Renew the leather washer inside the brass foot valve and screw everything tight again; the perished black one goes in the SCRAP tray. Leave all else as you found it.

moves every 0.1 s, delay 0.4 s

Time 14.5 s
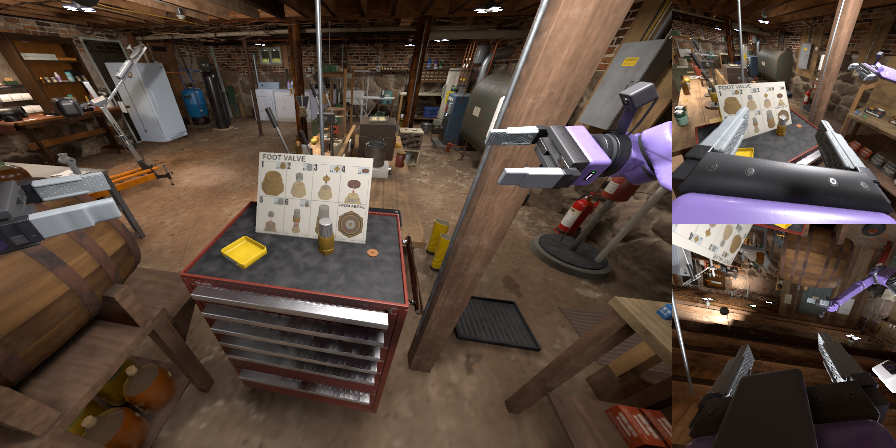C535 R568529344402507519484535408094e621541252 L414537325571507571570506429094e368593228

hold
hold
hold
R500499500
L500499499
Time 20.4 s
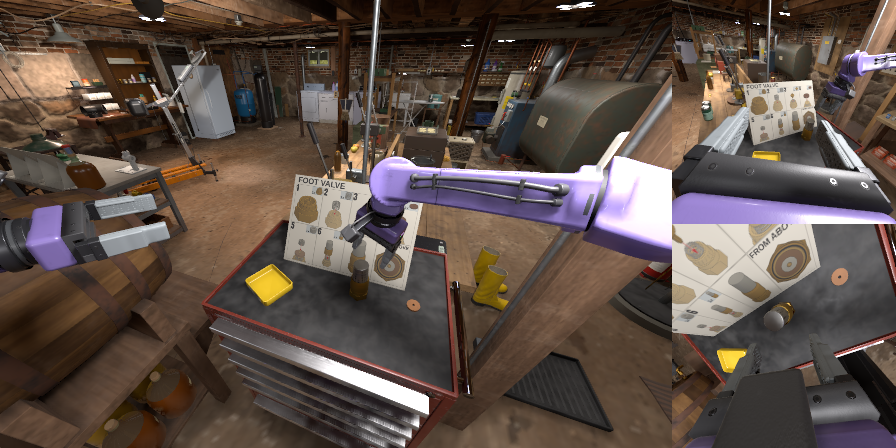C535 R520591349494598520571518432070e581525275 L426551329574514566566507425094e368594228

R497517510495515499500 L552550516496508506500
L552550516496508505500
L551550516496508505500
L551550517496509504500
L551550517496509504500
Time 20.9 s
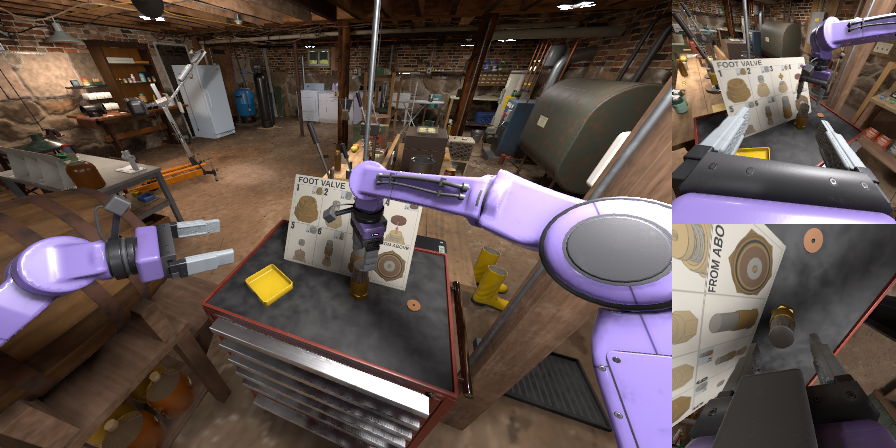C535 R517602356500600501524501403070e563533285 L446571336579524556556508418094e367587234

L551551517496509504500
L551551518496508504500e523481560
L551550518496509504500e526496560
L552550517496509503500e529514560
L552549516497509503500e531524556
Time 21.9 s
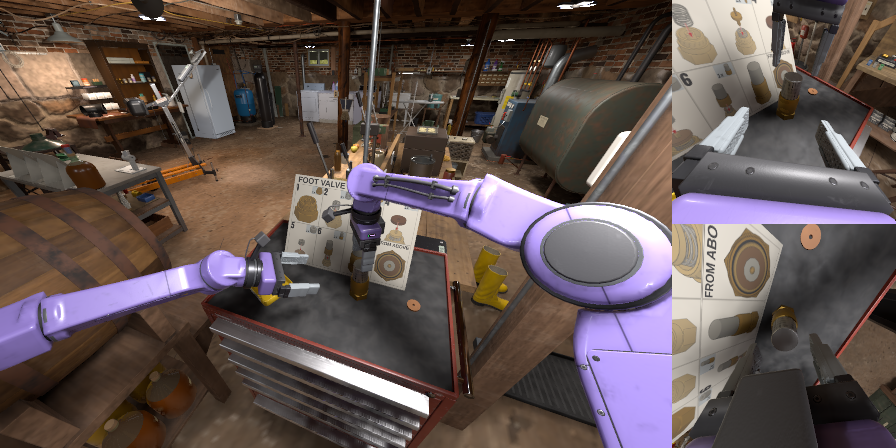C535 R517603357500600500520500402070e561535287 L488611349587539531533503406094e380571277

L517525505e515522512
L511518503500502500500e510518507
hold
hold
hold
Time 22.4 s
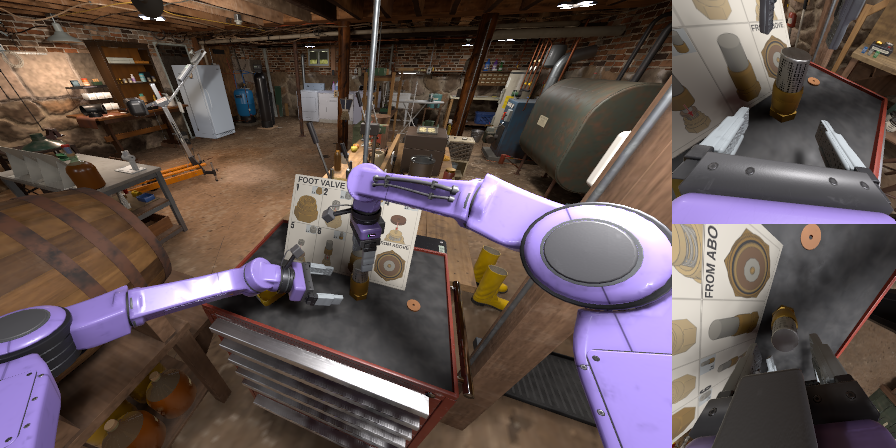C535 R517604357500600500520500402070e561535287 L501626353589541522524500403094e391581288

hold
L500500500
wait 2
R500501500500505500500 L503501500500500500491
R501503499500510500500 L507503501500500500478
R501506499500518500500 L513506502
R501509499500524500492 L518508503
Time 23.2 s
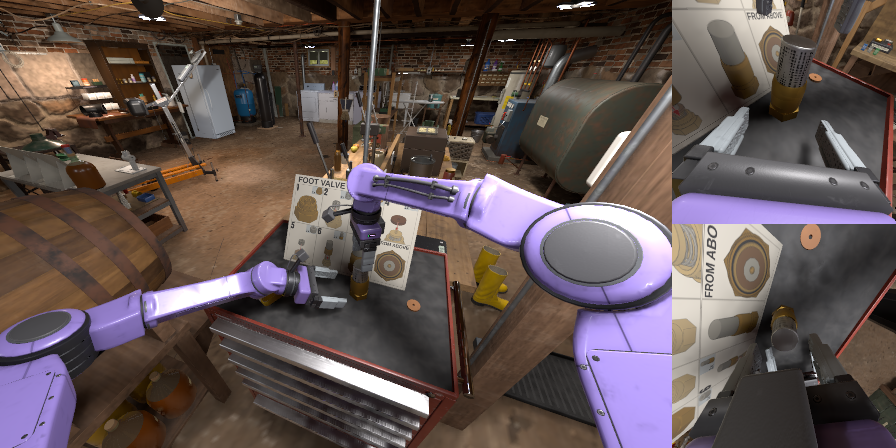C535 R517604357500600500520500402070e561535287 L503629354589541521523501403094e392584289

R501513499500528500500 L523510503
R501517498500527500500e495499500 L524511504
R500520499500522500500e497501501 L523510504
R500522499501515500500e499504503 L520508504500499500500
R500522499 L515506503
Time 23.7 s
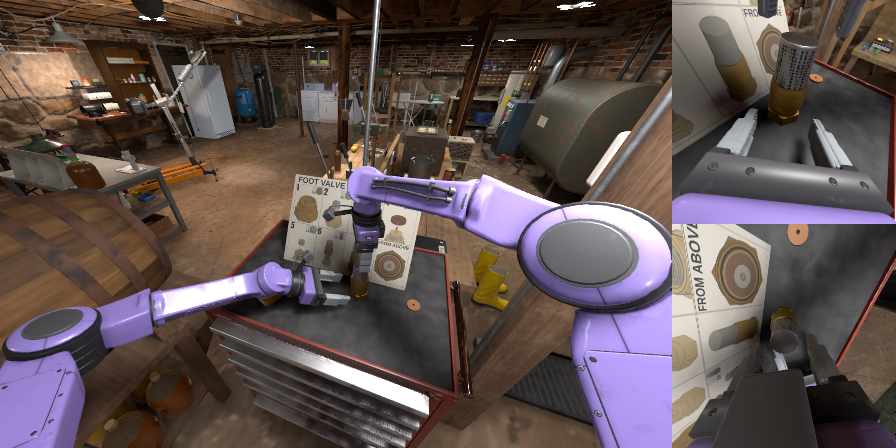C535 R517606357500600500502500400062e560534287 L506631354589541521523500403072e395585291

R500520499 L510505503
R500515500500501500500
R500511500
hold
R500502500500500500460 L500500499500500500460
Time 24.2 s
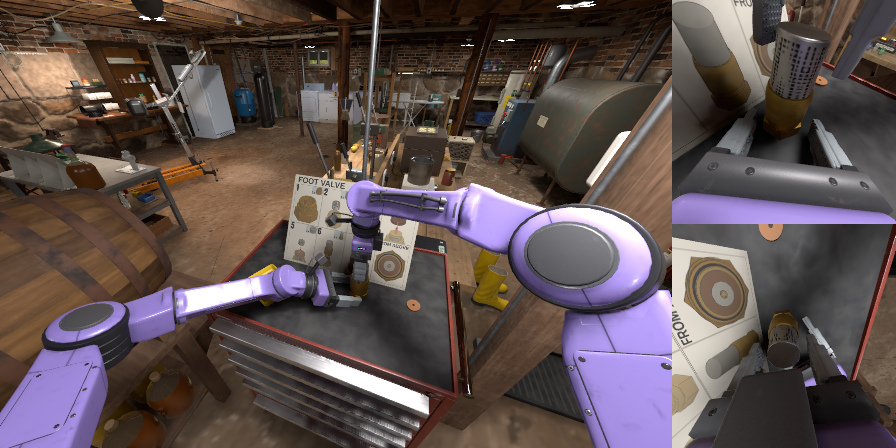C535 R517614357500600500477500403062e558535287 L514634356589541522524500403072e401587295

R500500499500500500460 L500500499500500500460
R500500499500500500460 L500500499500500500460
R500500499500500500490 L501500499500500500490
R500500500500500500490 L501500499500500500490
R500500500500500500490 L501500499500501500490
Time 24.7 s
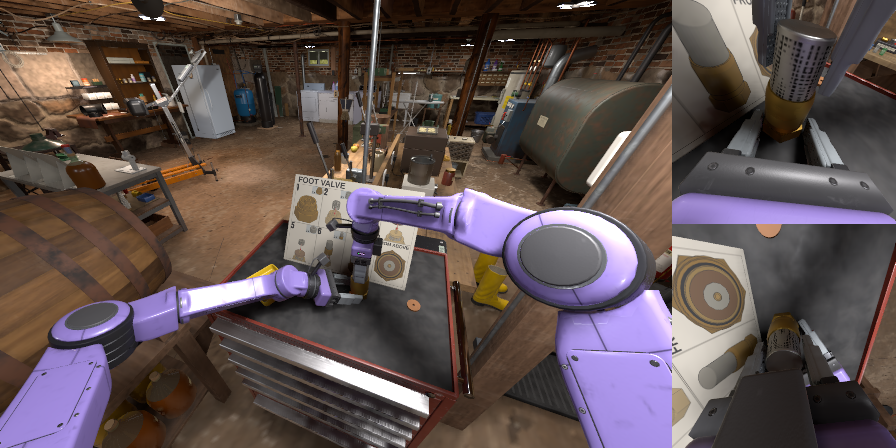C535 R517617357500600500477500403044e558536288 L515635356589541522524500403052e403588296

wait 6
R500500500500478500500
R500500500500455500500
R500500499500435500500e519511508
R501500500500427500500
R501500500500424500500
R501500500500424500500e520516509
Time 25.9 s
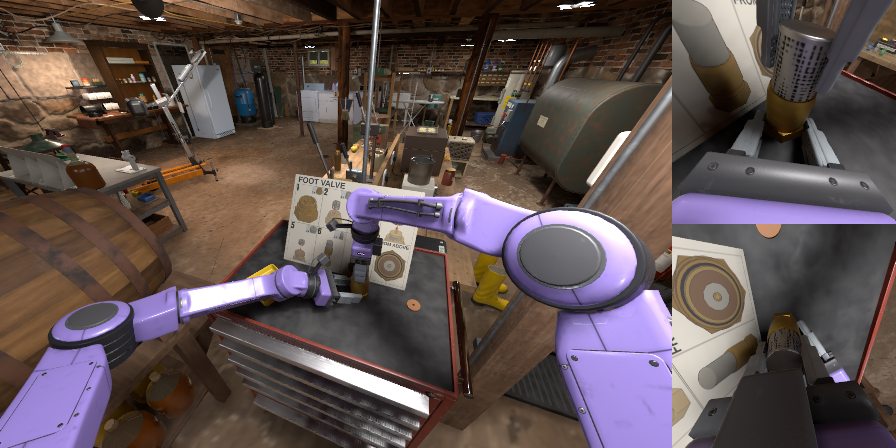C535 R517617357500600500485500401044e559537288 L515635356589541522524500403052e403588296

R500500500500424500500
R500500500500425500500e518519509
R500500500499425500500
R500500500499425500500
R500500500499425500500e513521507
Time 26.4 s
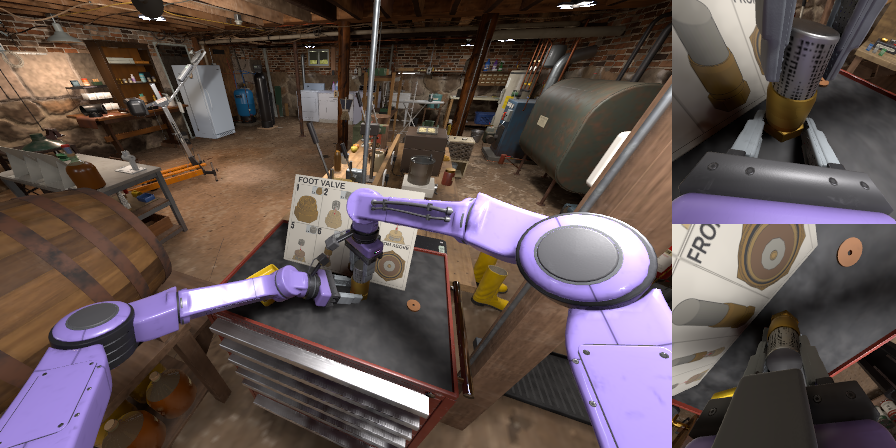C535 R517617357500600500573500431043e567542291 L515635356589541521524500403052e403588296

R500500500500425500500 L500499500501500500500
R500500500500425500500
R500500500500425500500e510521506
R499500500500425500500
R499500500500425500500
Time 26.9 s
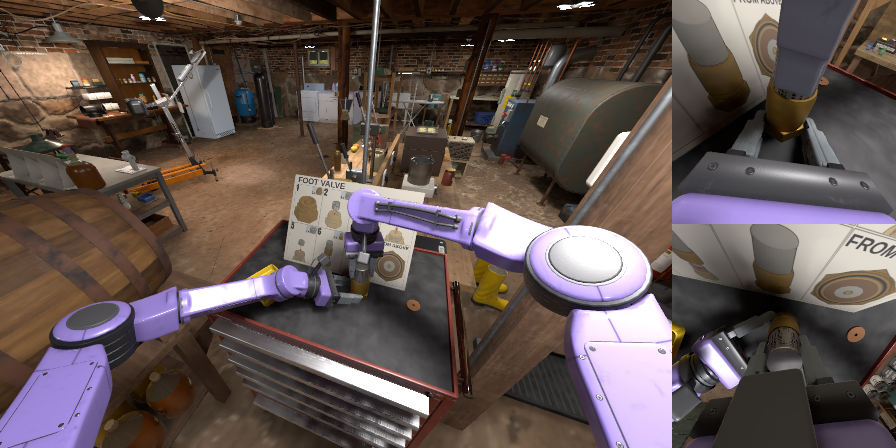C535 R517617356500600500599500515043e571548294 L515635356589541521524500403052e403588296

R499500500500425500500e507521505
R499500500499425500500
R499500499499425500500e504522505
R499500499499425500500
R499500499500425500500e505522503
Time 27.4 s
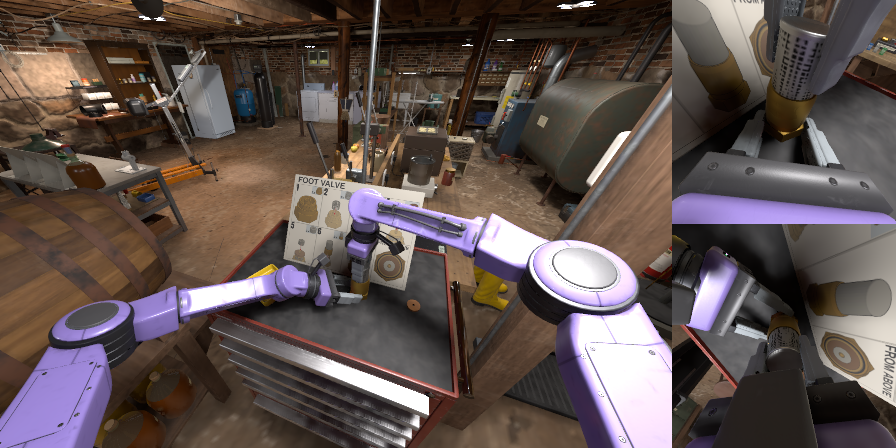C535 R517617357501600500540499592043e575555296 L515635356589541522524500403052e403588296

R499500499500424500500
R499500499499424500500
R500500499499425500500e500521503
R500500499499425500500
R500500499499425500500
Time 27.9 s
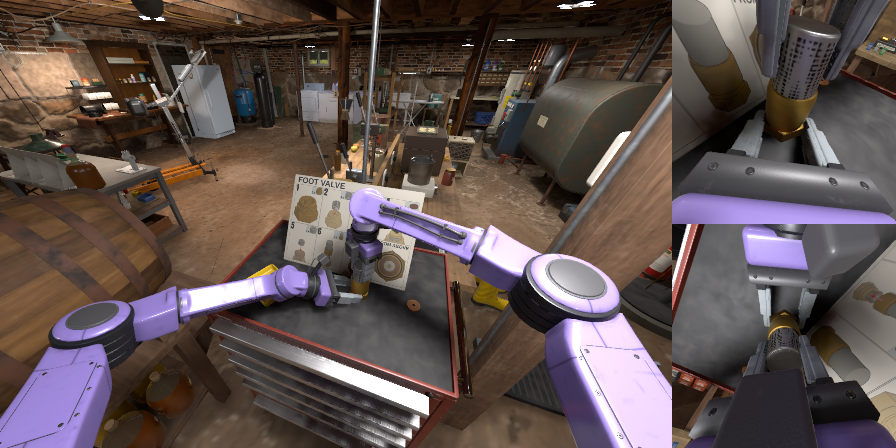C535 R517617357501600500443500582043e577563297 L515635356589541522524500403052e403588296

R500500499499425500500e499522501
R500500499500428500500
R500500499500447500500
hold
hold
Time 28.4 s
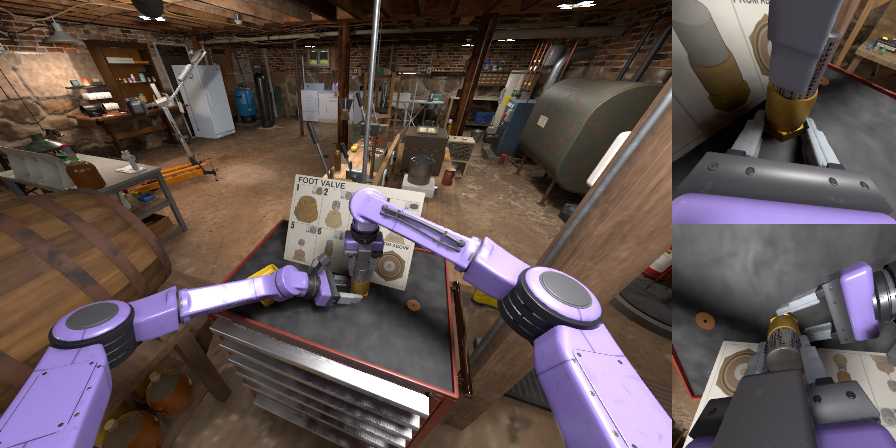C535 R517617357500600500401500485043e577572298 L515635356589541521524500403052e403588296

R500500499500496500500
hold
hold
hold
R500500499500500500515
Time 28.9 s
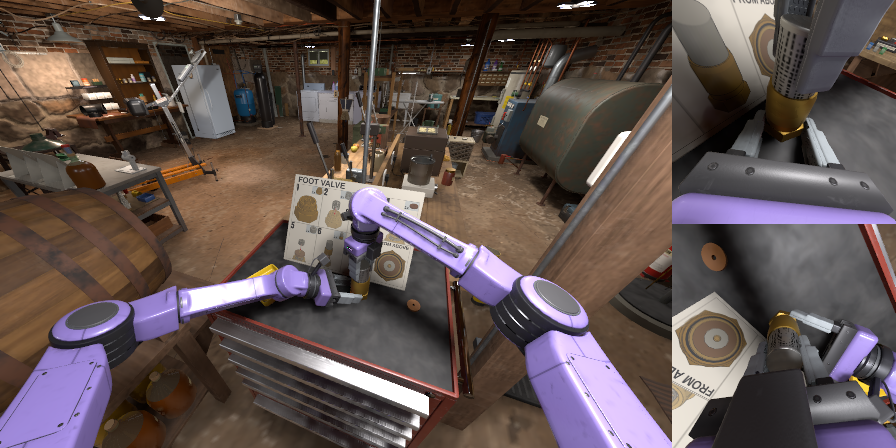C535 R517616357500600501424500435043e576576299 L515635356589541522524500403052e403588296

hold
hold
hold
R500500500500512500500
R500500500500534500500e500493500
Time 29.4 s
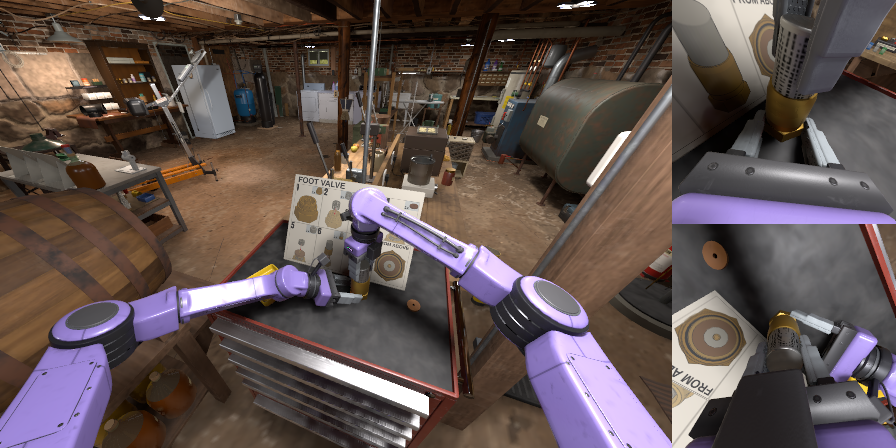C535 R517616357500600501425500434057e576576299 L515635356589541522524500403052e403588296

R500500500500555500500
R500500499500568500500
R500499499500573500500e503481497
R501499500500574501500
R501499500500574501500e501483498
R501500500500574500500
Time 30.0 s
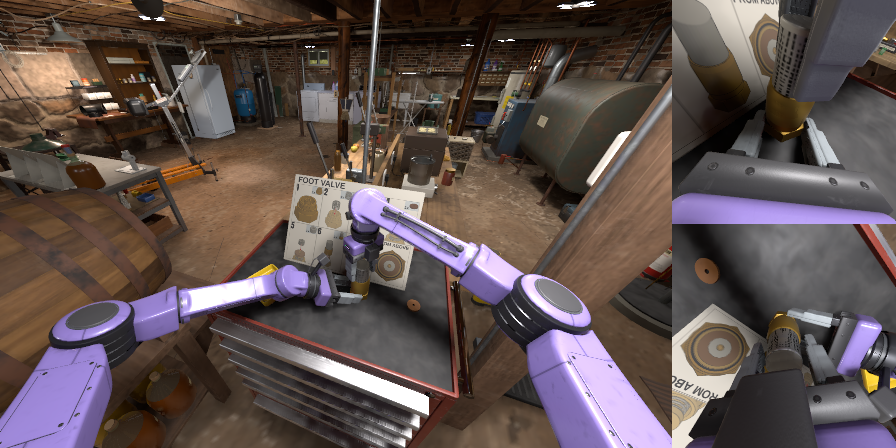C535 R517617357500600500406500465058e577572298 L515635356589541521524500403052e403588296

R500500500500575500500e498481497
R500500500500575500500
R500499500500575500500e497483497
R500499499500575500500
R500499499500575500500
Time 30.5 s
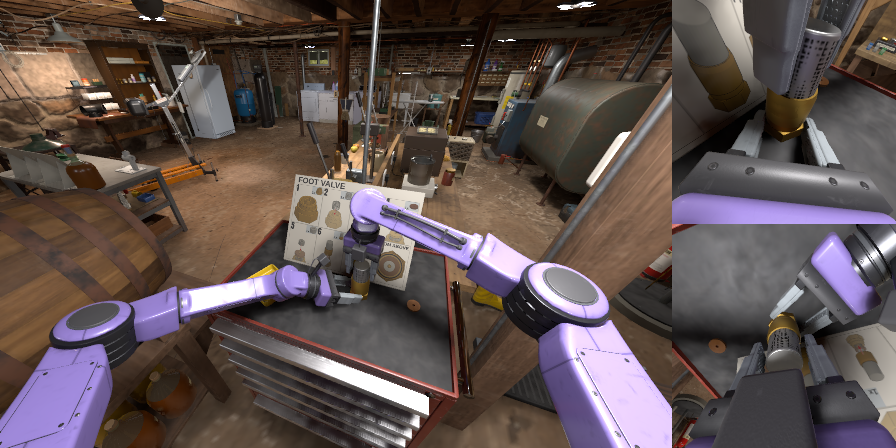C535 R517617357500600500414500551058e577567298 L515635356589541521524500403052e403588296

R500499499500575500500e494480496
R500499500500574500500
R500500500500574500500e494482494
R501500500500574500500
R500500500500575500500e492482494
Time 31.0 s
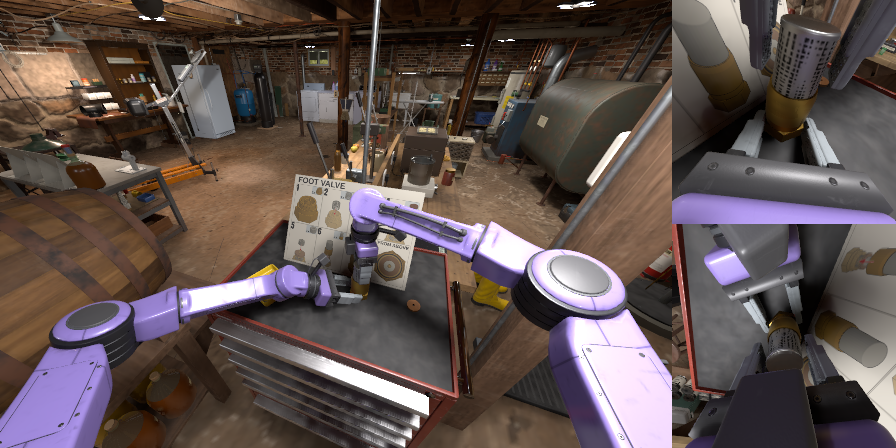C535 R517617357500600500507500600058e575557296 L515635356589541521524500403052e403588296

R500499500500575500500
R500499500501575500500e490482494
R500499499501575500500
R500499499501575500500
R501499499500575501500e487483493
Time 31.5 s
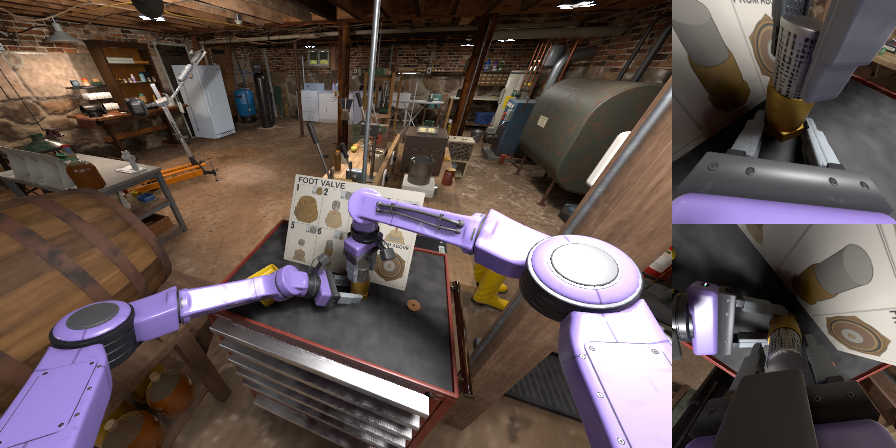C535 R517617357500600500588500548058e572550294 L515635356589541522524500403052e403588296

R500499500500574501500
R501500500500574501500
R500500500500574500500e483486493
R500500500500563500500
R500499500500541500500
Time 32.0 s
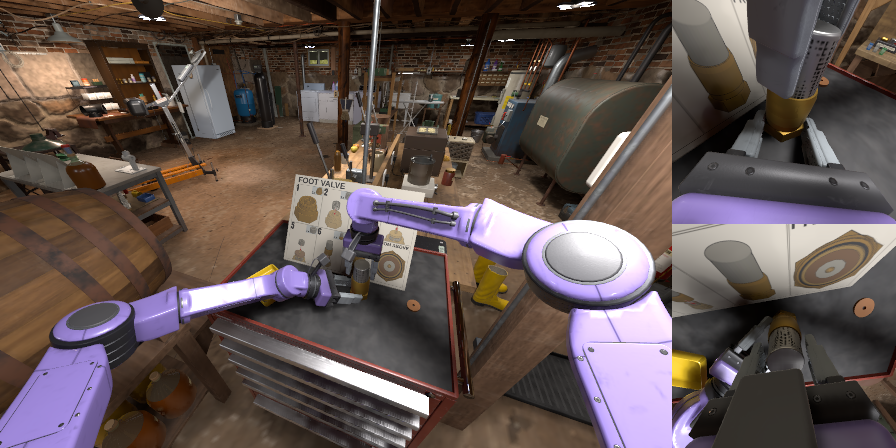C535 R517617357500600500591500460058e568544292 L515635356589541522524500403052e403588296

hold
R501499500500507500500
R500500499500502500460
R500500499500500500460
R500500499500500500460
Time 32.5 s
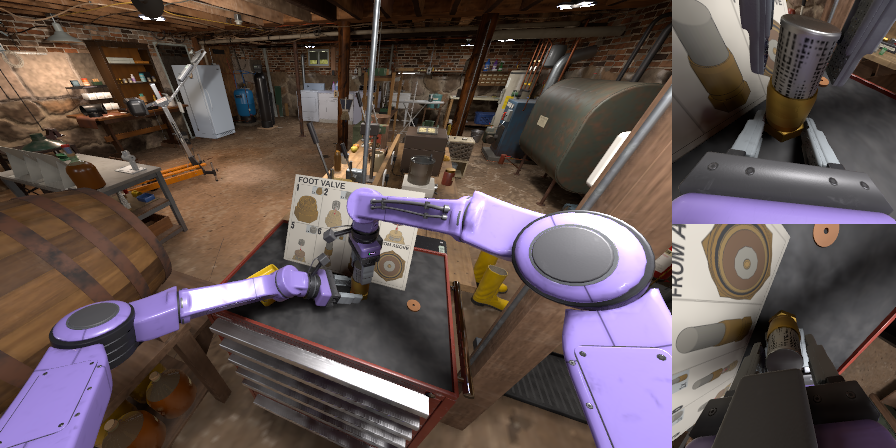C535 R517617357500600500522500402058e562538289 L515635356589541522524500403052e403588296

R500500499500500500490
R500500499500488500490
R500500499500466500490
R500500499500445500500e514511506
R500500499500432500500
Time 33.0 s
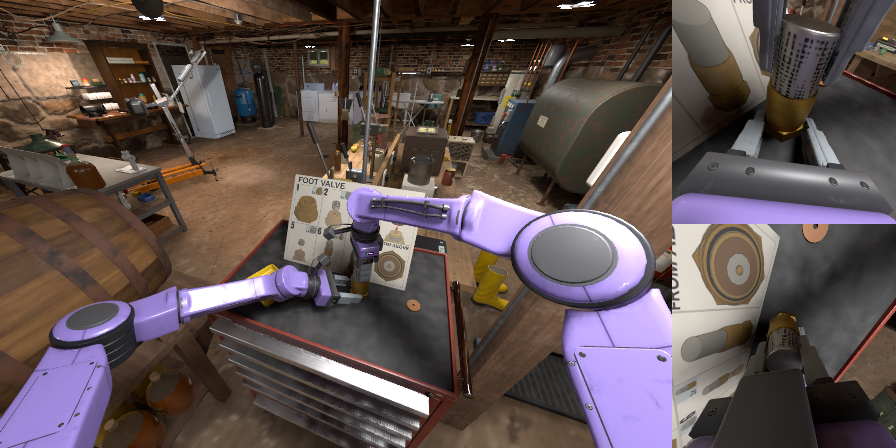C535 R517617357500600500519500402043e562538289 L515635356589541522524500403051e403588296

R500500499500427500500e518518510
R500500499500426500500
R500500499499426500500
R500500499499426500500e515520508
R500500499499425500500
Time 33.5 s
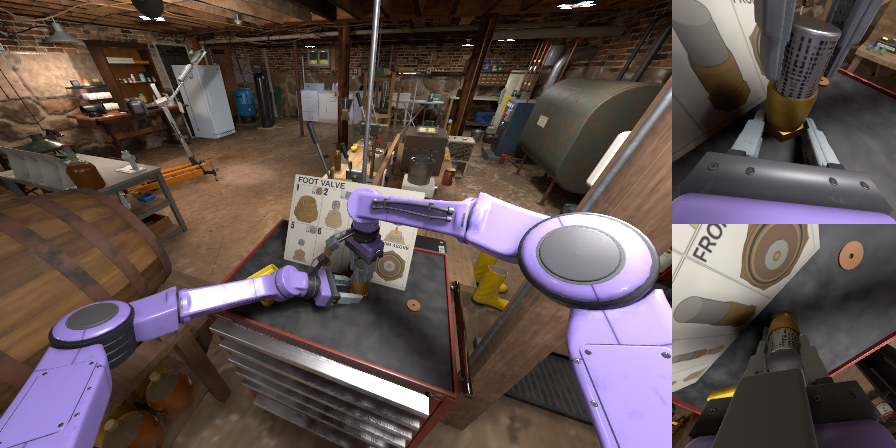C535 R517616357500600500574500433043e566542291 L515635356589541522524500403051e403588296

R500500500500425500500
R500500500500425500500e511521507
R500500499500425500500
R499500499500425500500e510522506
R500500499499425500500
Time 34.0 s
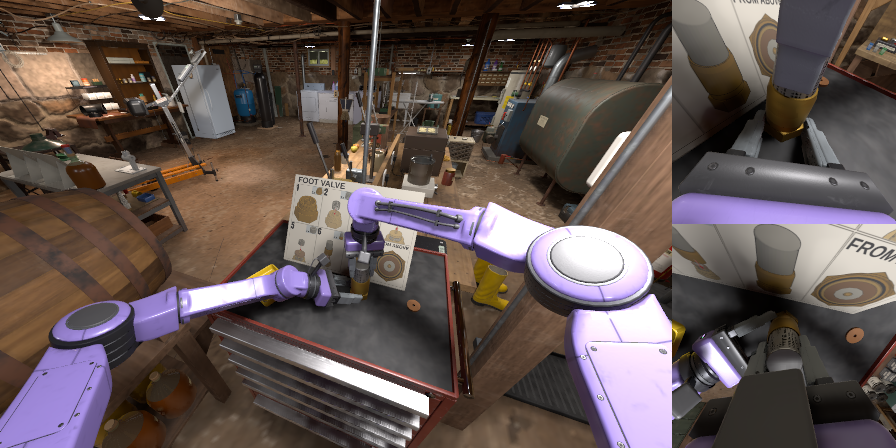C535 R517617357500600500599500517043e571547293 L515635356589541522524500403052e403588296

R500500499499426500500e507521505
R500500499499426500500
R500500499500425500500e506522505
R499500499500425500500
R499500499500425500500e503521504
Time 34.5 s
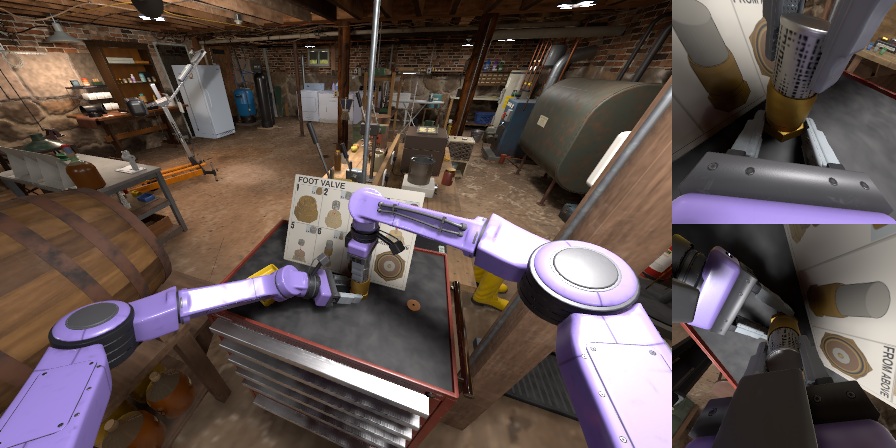C535 R517616357500600500529500596043e575556296 L515635356589541522524500403051e403588296

R500500499499425500500
R500500499499425500500e500521504
R500500499499425500500
R500500499500426500500e499521504
R500500499500426500500
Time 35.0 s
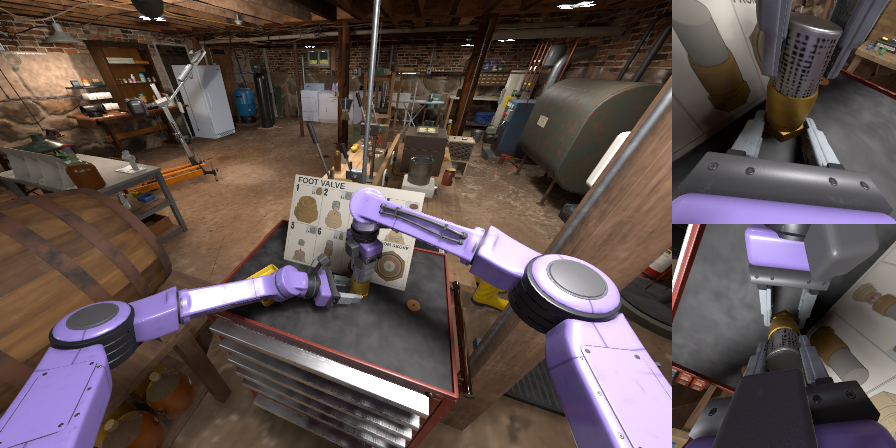C535 R517616357500600501442500582043e577562297 L515635356589541522524500403051e403588296

R500500499500425500500e499521502
R500500499500425500500
R500500500500437500500
R500500500500459500500
hold
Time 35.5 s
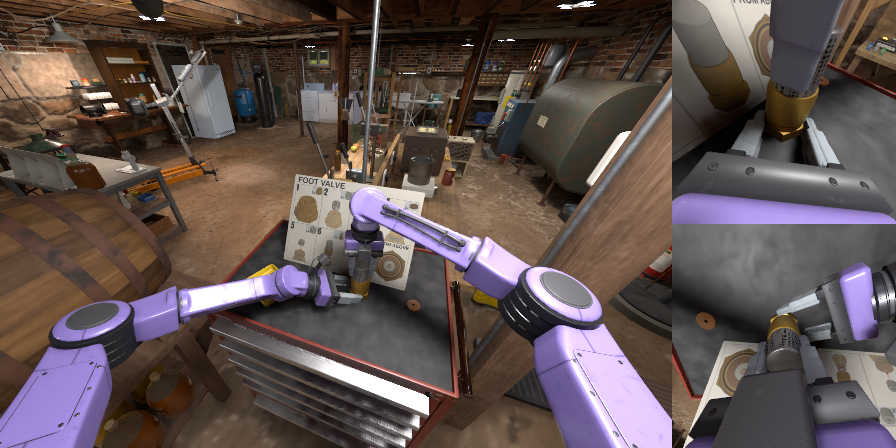C535 R517616357500600500400500495043e577570298 L515635356589541522524500403051e403588296

R499500499500493500500
hold
hold
R500500499500500500515
hold
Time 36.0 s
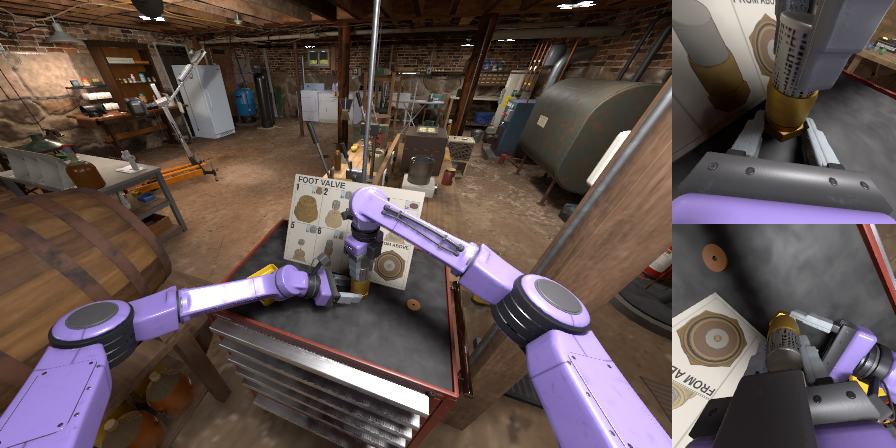C535 R517616357500600500424500435043e576575299 L515635356589541522524500403051e403587296

hold
R500500500
R500500500500503500500
R500500500500521500500e500497500
R500499500500543500500
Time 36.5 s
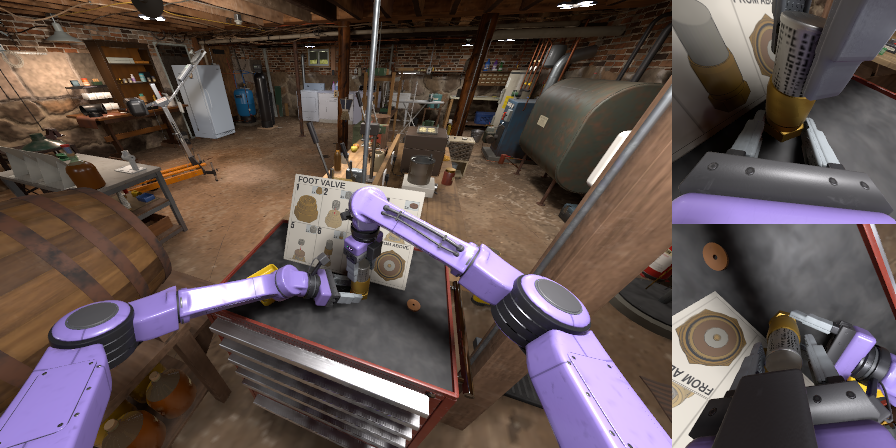C535 R517616357500600500424500435058e576575299 L515635356589541521524500403051e403588296

R500499500500561500500e501486499
R500499500500569500500
R500500499500572500500e503484497
R500499499500573500500
R501499500500573500500e501482497
R501499500500573500500
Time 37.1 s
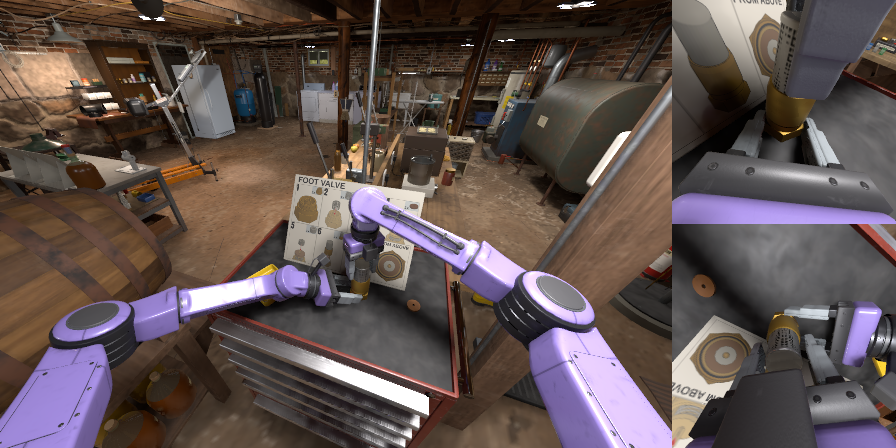C535 R517616357500600500402500482058e577572298 L515635356589541521524500403051e403588296

R500500500500573500500e499483497
R500500500501573500500
R500500499500573500500e498482496
R500499499500573500500
R500499499500572500500e496483496
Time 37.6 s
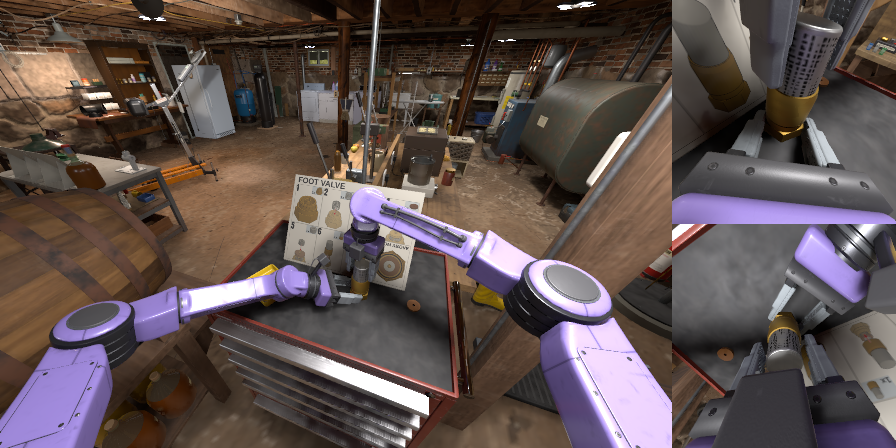C535 R517616357500600500423500564058e577566298 L515635356589541521524500403051e403588296

R500499500500572500500
R500500500500572500500
R500499500500573500500e493482495
R501499500500573500500
R500499500500573500500
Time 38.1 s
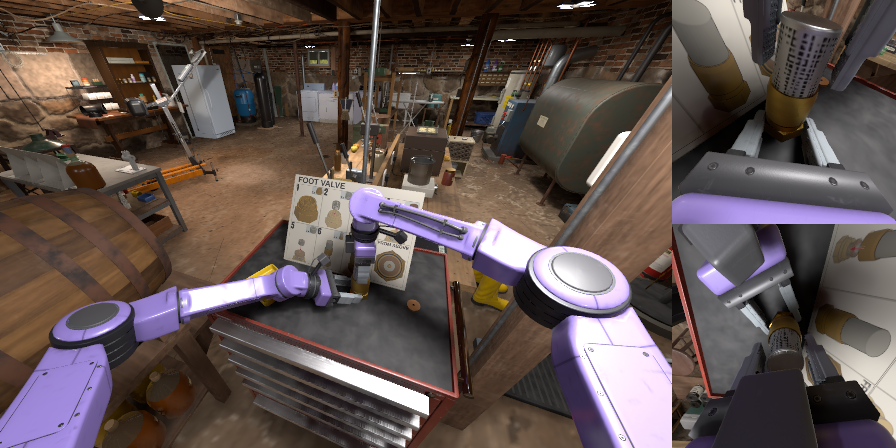C535 R517616357500600500511500599058e576558296 L515635356589541522524500403051e403588296

R500500500500573500500e491482494
R500500500500573500500
R500499499501573500500
R501499499501573500500e489483493
R501499499501573500500
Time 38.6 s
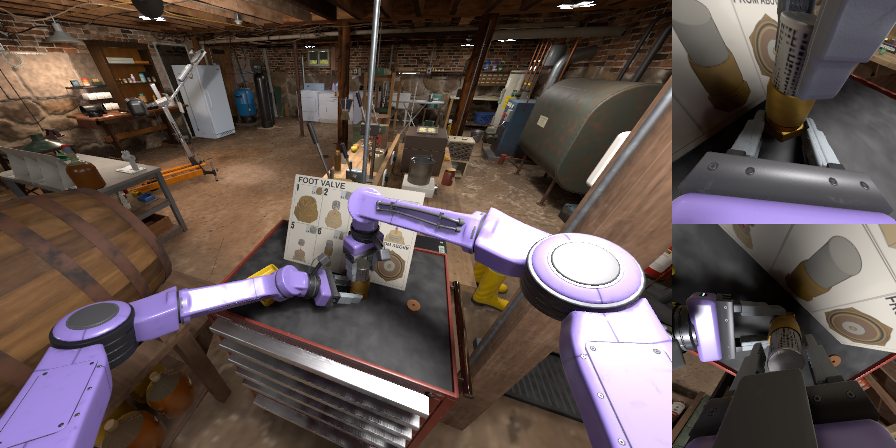C535 R517616357500600500593500537058e572549294 L515635356589541522524500403051e403588296

R501500500500569501500
R500499500500551501500
hold
R500499500500512500500
R501500500500503500460
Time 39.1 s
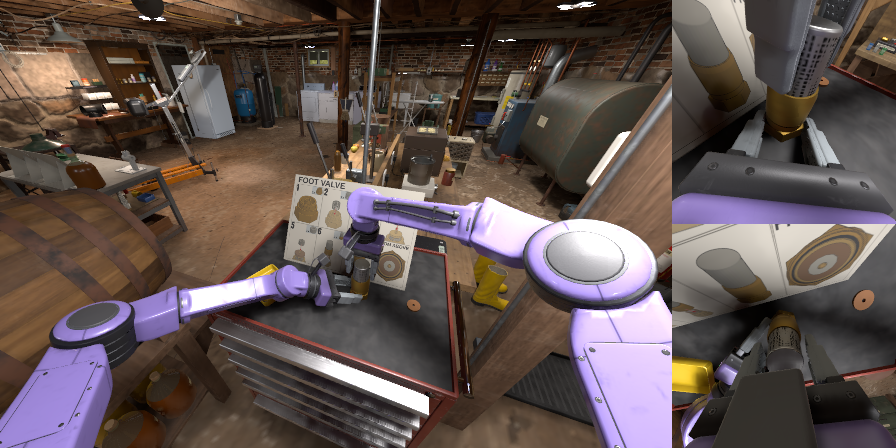C535 R517616357500600500588500452058e568544292 L515635356589541522524500403051e403588296

R500500500500501500460
R500500499500500500460
R500500499500500500490 L500499499
R500500499500496500490
R500500499500478500490e507506503
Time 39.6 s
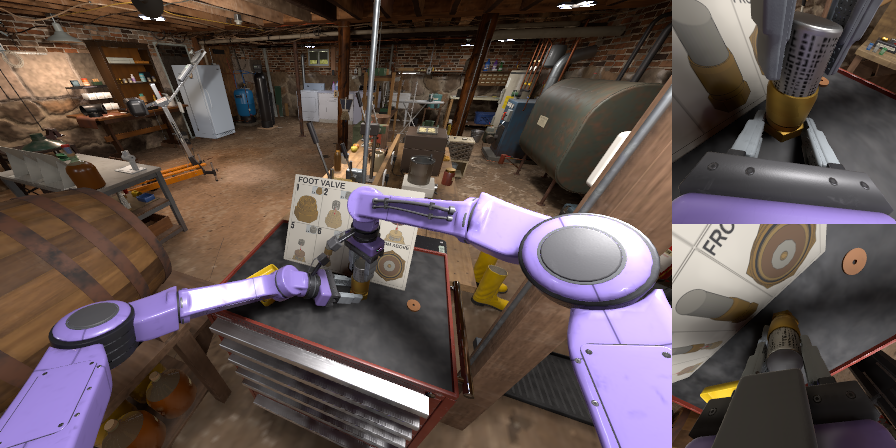C535 R517616357500600500565500424043e565541290 L515635356589541522524500403051e403588296

R500500499500457500500
R500500499500439500500e514516508
R500500500500431500500
R500500500500428500500e514519508
R500500500500427500500
R500500500500427500500e512520507
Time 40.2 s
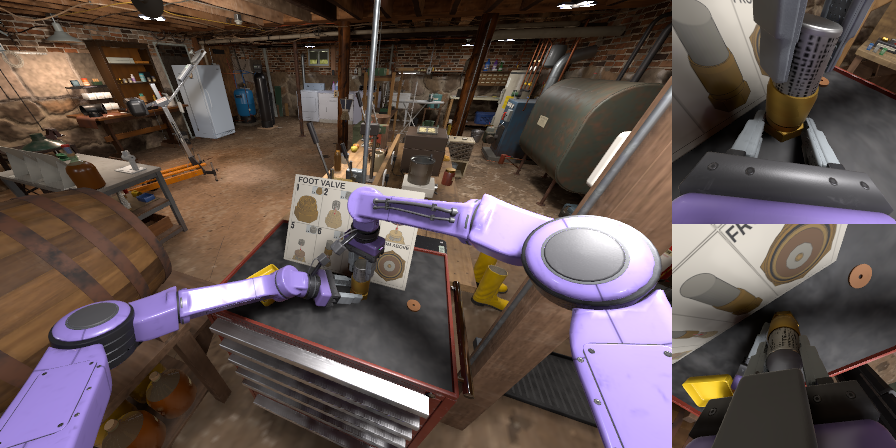C535 R517616357500600500582500443043e566542291 L515635356589541522524500403051e403588296

R500500500500427500500
R500500500500427500500e510520506
R499500500500427500500
R499500499500427500500e508521506
R499500499500427500500
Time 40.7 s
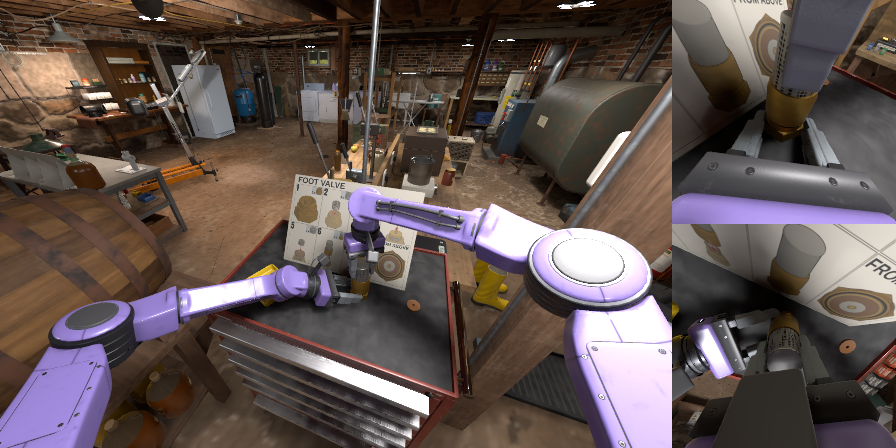C535 R517616357500600500594500535043e572548294 L515635356589541522524500403051e403588296

R499500499500427500500e507520504
R499500499500427500500
R499500499500427500500e505522504
R499500499500427500500
R500500499500428500500
